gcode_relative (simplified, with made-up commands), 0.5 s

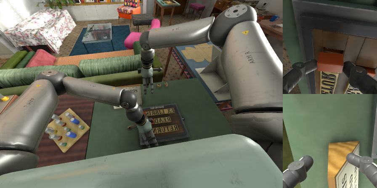R 588 -117 167, 0 0 -100, -100 0 0, 47, tips 0 -33 145, 23 103 129, 0 32 147, -23 103 129. L 275 -87 72, -14 -34 -93, 99 0 -15, 33, tips 0 27 145, 23 -90 138, 0 -24 147, -23 -90 138. Base. Head -9 54. Camera 128 -12 683, 57 -9 -81, -15 -99 0

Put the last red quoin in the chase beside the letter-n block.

T1 G91 G1 X0.0 Y0.1 Z0.0 A0.0 B0.0 C0.0 S47.8
T2 G91 G1 X0.7 Y-4.9 Z-11.5 A-1.1 B0.1 C0.6 S18.3
